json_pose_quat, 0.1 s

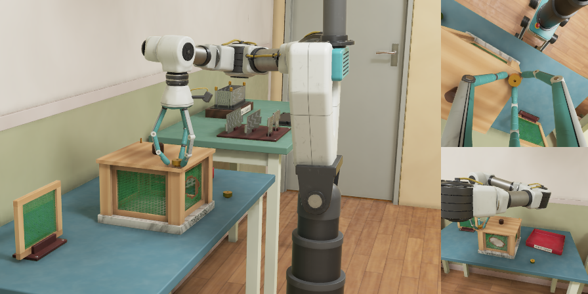R 401 -114 962, 0 0 -100, 6 100 0, 37, tips 0 -25 199, 22 13 200, -21 13 199. Base. Camera -210 1549 1407, 28 -93 -22, -96 -29 2
{"arm": {"position": [0.401, -0.114, 0.962], "rotation": [0.000, 0.032, 0.999, 0.000], "gripper": 0.037, "thumb": [0.000, -0.025, 0.199], "index": [0.022, 0.013, 0.200], "middle": [-0.021, 0.013, 0.199]}, "base": [0.000, 0.000, 0.000]}

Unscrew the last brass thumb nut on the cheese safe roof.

{"arm": {"gripper": 0.036, "thumb": [0.000, -0.023, 0.199], "index": [0.019, 0.011, 0.200], "middle": [-0.020, 0.012, 0.199]}}
